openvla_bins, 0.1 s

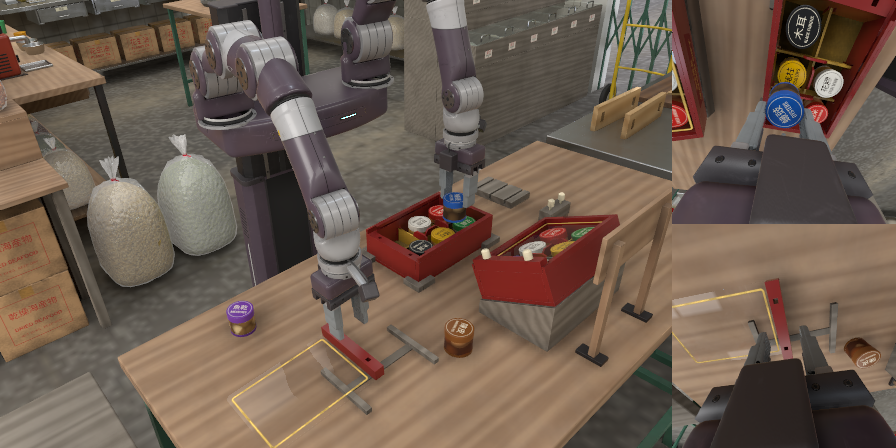R 22 169 958, 11 82 56, 77 -43 47, 44. L 262 -60 1199, 7 85 52, -65 -35 67, 50. Base. Camera 731, -7 -85 -52

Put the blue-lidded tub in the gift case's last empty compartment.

128 128 128 128 128 128 119 107 130 128 131 157 146 125 128 128 128
